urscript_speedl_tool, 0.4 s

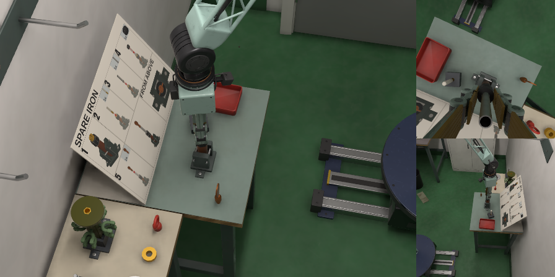R -82 1511 924, 0 100 0, 7 0 -100, 34. Camera 1675, -4 86 51, 100 4 0

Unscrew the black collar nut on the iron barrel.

speedl(in_tool([0.000, 0.000, 0.000, 0.00, 0.00, 0.00]), a=5)
rq_move(184)
